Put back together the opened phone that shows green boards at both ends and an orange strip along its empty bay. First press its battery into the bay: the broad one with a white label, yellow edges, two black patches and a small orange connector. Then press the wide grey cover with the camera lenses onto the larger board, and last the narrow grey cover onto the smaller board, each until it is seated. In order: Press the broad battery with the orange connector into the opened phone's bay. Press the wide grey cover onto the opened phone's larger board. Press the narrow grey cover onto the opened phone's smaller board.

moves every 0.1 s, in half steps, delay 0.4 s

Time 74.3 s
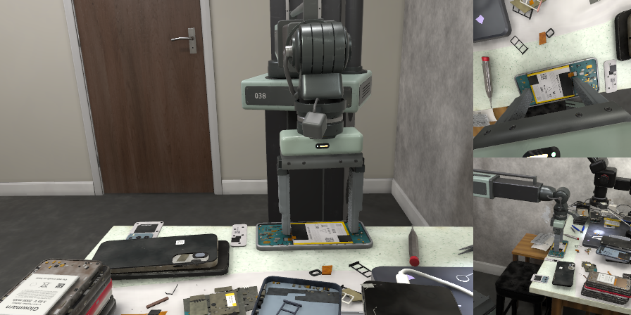C517 R530573388500600500400500506089e531506414

hold
hold
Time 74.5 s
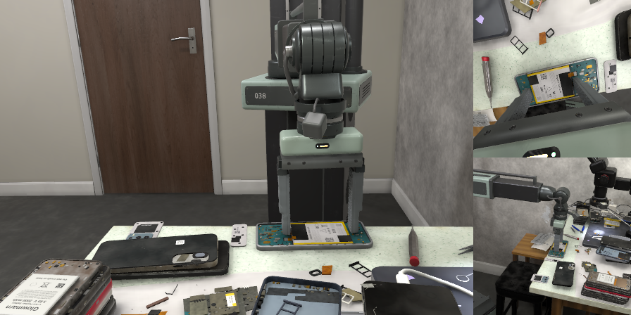C517 R530573388500600500400500506089e531506414

hold
R500498500500500500460
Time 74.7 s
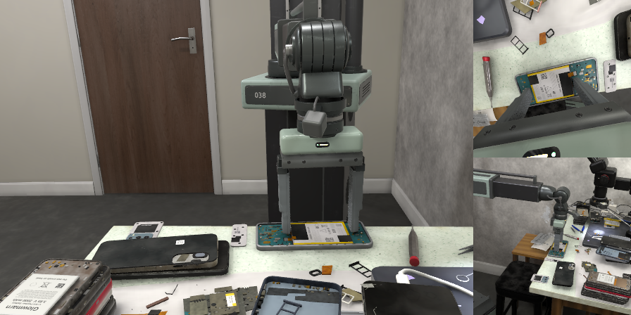C517 R530573388500600500400500506089e531506414

R500498500500500500460
R500500500500500500460
